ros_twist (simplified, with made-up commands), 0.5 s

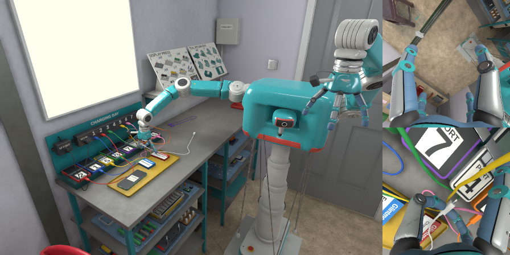R 401 -699 43, -1 -15 -99, -100 3 1, 5, tips 0 -9 110, 97 0 107, 0 10 110, -98 0 106. L 538 218 488, 0 -1 -100, 0 -100 1, 126, tips 0 73 123, 73 0 123, 0 -73 123, -73 0 123. Base. Camera 1256 223 741, -75 -51 -42, -55 83 -2

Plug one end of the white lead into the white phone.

right_twist: {linear: {x: 0.000, y: -0.001, z: -0.017}, angular: {x: 0.00, y: 0.00, z: 0.00}}
right_gripper: {position: 0.000}
right_thumb: {thumb_x: 0.000, thumb_y: 0.000, thumb_z: 0.000}
right_index: {index_x: 0.000, index_y: 0.000, index_z: 0.000}
right_middle: {middle_x: 0.000, middle_y: 0.000, middle_z: 0.000}
right_ring: {ring_x: 0.000, ring_y: 0.000, ring_z: 0.000}
left_twist: {linear: {x: 0.000, y: 0.000, z: 0.000}, angular: {x: 0.00, y: 0.00, z: 0.00}}
left_gripper: {position: 0.126}
left_thumb: {thumb_x: 0.000, thumb_y: 0.000, thumb_z: 0.000}
left_index: {index_x: 0.000, index_y: 0.000, index_z: 0.000}
left_middle: {middle_x: 0.000, middle_y: 0.000, middle_z: 0.000}
left_ring: {ring_x: 0.000, ring_y: 0.000, ring_z: 0.000}
cmd_vel: {linear: {x: 0.000, y: 0.000}, angular: {z: 0.000}}
